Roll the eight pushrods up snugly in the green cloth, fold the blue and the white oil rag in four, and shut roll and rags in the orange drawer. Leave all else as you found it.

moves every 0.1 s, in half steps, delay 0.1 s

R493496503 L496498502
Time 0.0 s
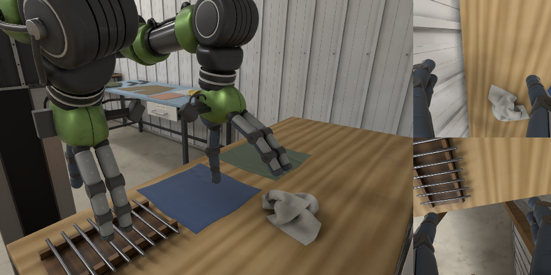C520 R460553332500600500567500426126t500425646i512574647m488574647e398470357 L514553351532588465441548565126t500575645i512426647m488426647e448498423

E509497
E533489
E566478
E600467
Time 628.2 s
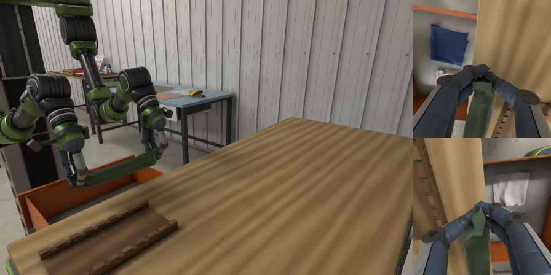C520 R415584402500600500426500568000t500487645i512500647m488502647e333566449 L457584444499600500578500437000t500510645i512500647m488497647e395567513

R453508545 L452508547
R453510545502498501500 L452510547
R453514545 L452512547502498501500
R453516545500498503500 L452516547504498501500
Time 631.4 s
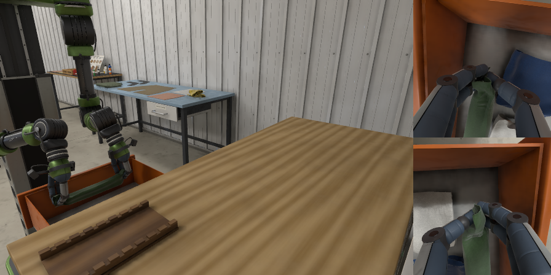C520 R374625441477597501426482565000t500487645i512500647m488502647e291582471 L415625484494597522578518440000t500510645i512500647m488497647e360582555

R496522502 L496524505503500500500
R496516502 L498518503
R497510500 L498510503
R497506500 L499504502
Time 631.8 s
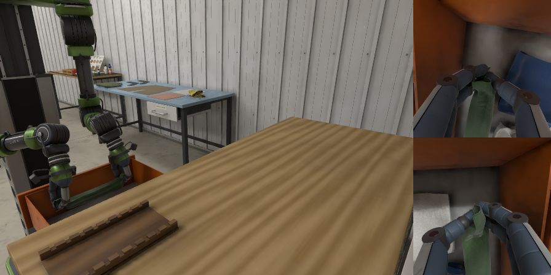C520 R374629441476597501426481564000t500487645i512500647m488502647e290582471 L414629484494597523578519440000t500510645i512500647m488497647e360582555

hold
hold
hold
R499500502 L499500502
R499502502 L499502502
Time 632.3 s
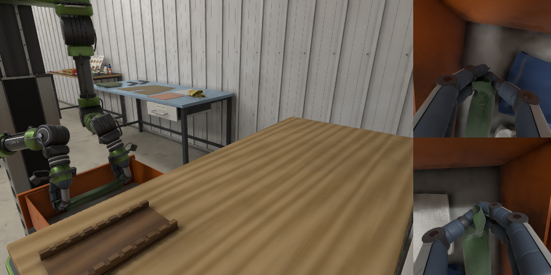C520 R373630441476597501426481564000t500487645i512500647m488502647e290582471 L414629484494597523578519440000t500510645i512500647m488497647e360582556

R499506502 L500506503
R498510503 L500510503
R498516503 L500514503
R498518503 L500518503
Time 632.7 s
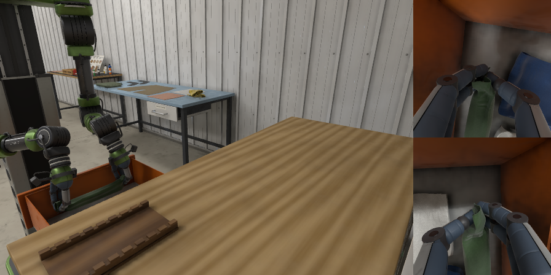C520 R374631442476597501426481564000t500487645i512500647m488502647e290582471 L414631485494597524578519440000t500510645i512500647m488497647e360582556

R499518502 L500518503
R499516502 L500516503
R500514500 L502514501
R501514498 L503512500
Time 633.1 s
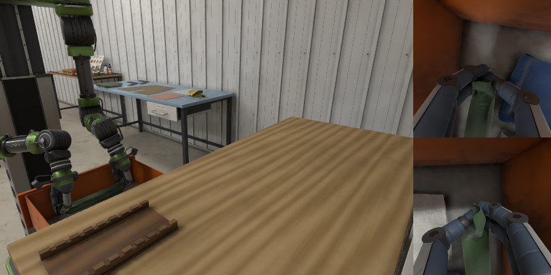C520 R374634442476597501426481564000t500487645i512500647m488502647e290582471 L414634485494597524578519440000t500510645i512500647m488497647e360582556

R502512497498500499500 L504510498
R504510495 L502510497500500497500
R502510494 L504510495
R502510494498500499500 L504510495
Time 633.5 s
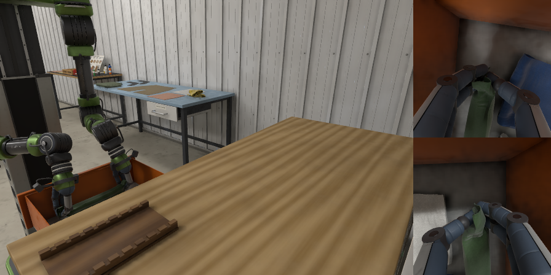C520 R374637442476597500426481564000t500487645i512500647m488502647e290582471 L415636485494597524578519440000t500510645i512500647m488497647e360582556

R501510496 L504510495498500499500
R502508497 L504508498
R501506498498500499500 L503506500498500499500
R501504498
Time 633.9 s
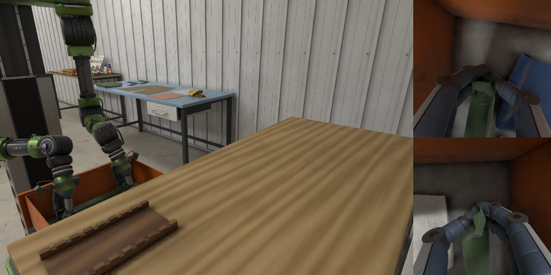C520 R375639441476597500426482564000t500487645i512500647m488502647e290582471 L415638484495597523578518440000t500510645i512500647m488497647e360582556

L501500498
hold
hold
hold
R498502499t500528483i500477486m500476485 L500500500t500472482i500523485m500525485
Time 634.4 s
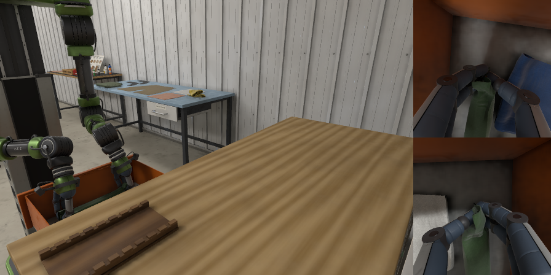C520 R375639441477597499426483564000t500487645i512500647m488502647e290582471 L416639484495597523578518440000t500510645i512500647m488497647e360582556

R498504499t500519490i500488492m500487492 L500504500t500482489i500511492m500513491
R498504499t500499498i500511499m500510499 L500504500t500503498i500488499m500491498
Rt500484500i500527500m500520499 L500502500t500519501i500472501m500479500
R501500498t500480501i500528500m500528499 L501500498t500523502i500472501m500475500
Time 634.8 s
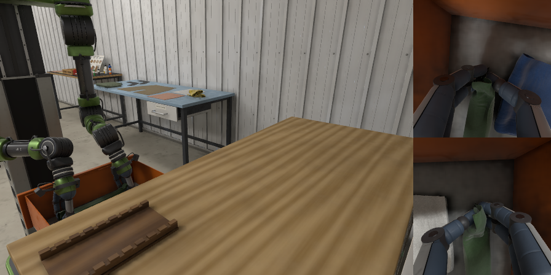C520 R375640441477597499426482564001t500487644i512505646m488505646e290582471 L416640484495597523578518440000t500511643i512496645m488494646e360582556

Rt500482502i500524501m500524500 Lt500520502i500476501m500477501
R504498498t500492501i500511500m500514501 L502498497t500508500i500489499m500488500
Rm500505500 Li500496500
R502494497 L502496497t500499500
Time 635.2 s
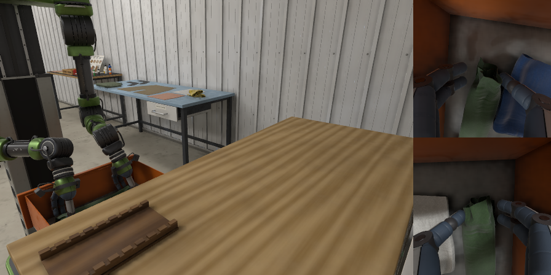C520 R375640440477597499426483565045t500468645i512530646m488530646e291582471 L416640483495597523578518440045t500532645i512470646m488470647e360582555

R501494498t500501500 L501494498
R501492498 L501492498
R501492498m500500501 L501492498
R501492498 L501492498
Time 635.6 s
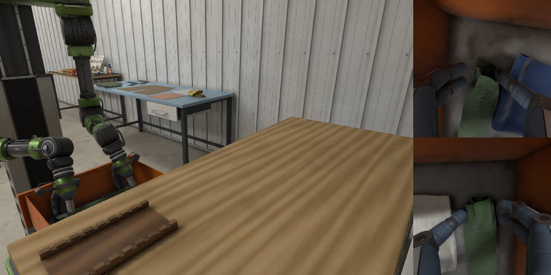C520 R376639440477597499426483565044t500469646i512530646m488530646e291582471 L417639483495597523578518440044t500531645i512470647m488470646e361582555

R501490498 L501492498
R501490498 L501490498
R501490498 L501490498
L500492500
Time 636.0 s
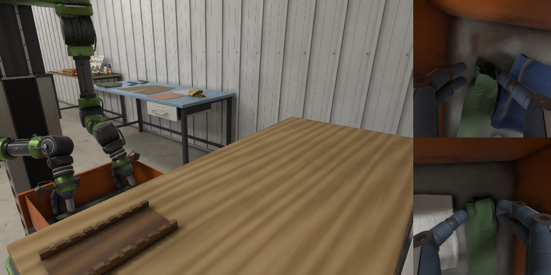C520 R376638440477597499426483565044t500469646i512530646m488530647e292582471 L417638483495597523578518440044t500531645i512470647m488470646e361582554

hold
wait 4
R500498500
R502500501
hold
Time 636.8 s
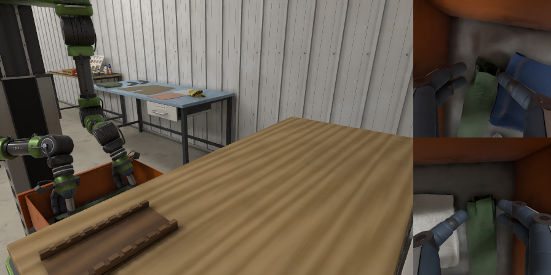C520 R376637439477597499426483565044t500469646i512530646m488530647e292582471 L417637482495597523578518440044t500531645i512470647m488470646e361582554

hold
hold
R497494500 L500494500
R497490500 L500490500
R497482500 L500482500
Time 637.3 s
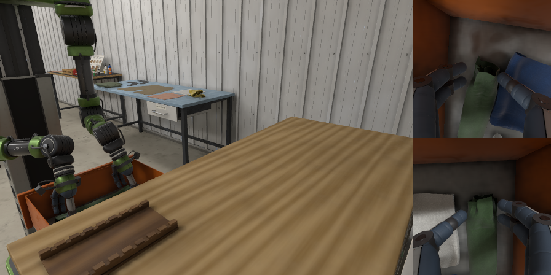C520 R377638439477597499426483565044t500469646i512530646m488530647e292582471 L417637482495597523578518440044t500531645i512470647m488470646e361582554

R500476500 L499476502
R500468500 L499468502
R500462500 L500462500
R497452500500502497500 L502452501496498499500
